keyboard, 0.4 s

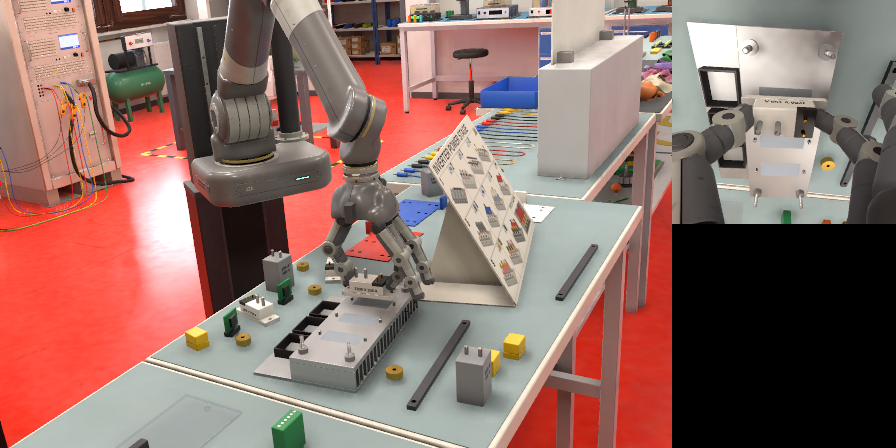R 15 511 1151, 1 100 -1, 91 -1 -41, 55, tips 0 -40 175, 30 95 176, 0 38 178, -30 96 176. Base. Camera 606, -3 34 94, 100 8 0

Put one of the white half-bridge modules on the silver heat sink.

> a1 f2 w1 x14
